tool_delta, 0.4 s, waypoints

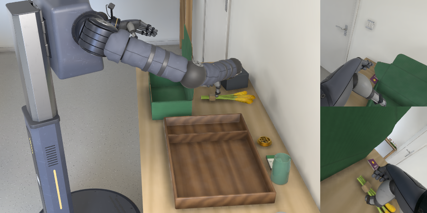R 218 920 1676, -2 98 21, -34 -20 92, 56, tips 15 12 124, 21 82 125, 4 83 125, -12 83 122, -27 85 109. L -75 743 1866, 68 48 -55, -67 12 -73, 96, tips 15 12 123, 21 -106 124, 4 -106 125, -13 -107 122, -28 -104 102. Base. Camera 1786, -1 51 86, 100 2 0

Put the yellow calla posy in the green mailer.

R492513530500499502501t500500500i500500500m500501500r500499500 L500500500 B500500500
